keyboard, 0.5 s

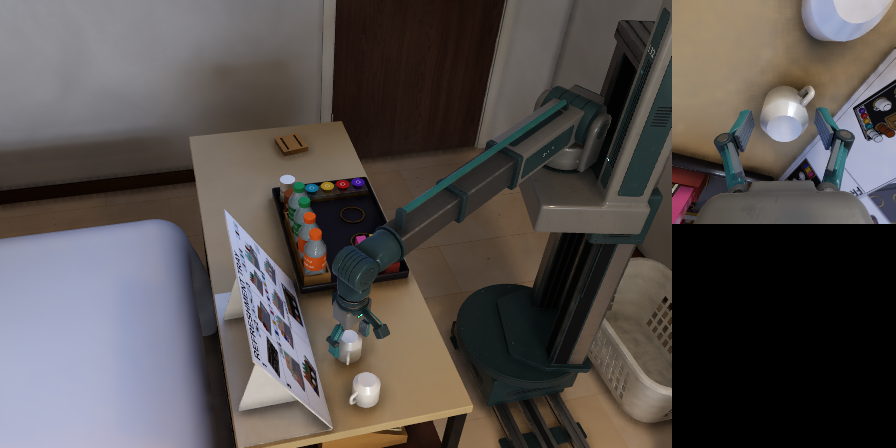R 73 1186 970, 0 100 0, -74 0 -67, 78. Base. Camera 1225, 2 66 75, 100 -4 0

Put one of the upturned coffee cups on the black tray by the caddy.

> x26
